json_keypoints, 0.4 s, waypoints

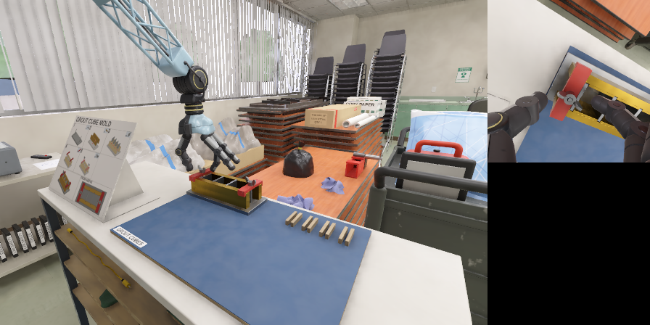R 752 308 966, 3 -3 -100, 58 -82 4, 62, tips 0 -42 176, 30 121 160, 0 43 178, -30 118 163. Camera 338 -356 1220, 65 70 -31, 73 -68 -2
{"arm": {"points": [748.2, 311.2, 1086.0, 727.9, 341.2, 964.5, 775.1, 274.7, 967.6], "thumb": [0.0, -42.2, 176.2], "index": [30.3, 121.1, 160.3], "middle": [0.0, 42.8, 178.3], "ring": [-30.3, 118.0, 162.6]}}

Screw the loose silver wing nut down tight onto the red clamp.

{"arm": {"points": [736.1, 305.8, 1118.4, 708.7, 335.8, 996.7, 771.0, 270.0, 1000.3], "thumb": [0.0, -48.3, 175.5], "index": [30.3, 124.2, 157.7], "middle": [0.0, 45.8, 178.3], "ring": [-30.3, 124.6, 157.2]}}
